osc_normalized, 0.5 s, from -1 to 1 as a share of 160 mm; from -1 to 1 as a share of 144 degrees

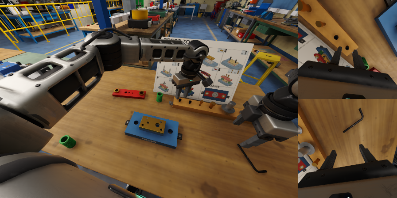R 359 -220 94, 0 0 -100, -100 -5 0, 72. L 504 -12 71, 0 0 -100, -60 80 0, 35. Base. Head 19 46. Camera 116 26 411, 66 22 -72, 32 -95 0

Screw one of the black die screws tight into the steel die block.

[0.000, 0.000, 0.000, 0.000, 0.000, 0.000, -0.30, 0.002, 0.000, -0.115, 0.000, 0.000, 0.000, 0.37, 0.000, 0.000, 0.000, 0.000, 0.000]
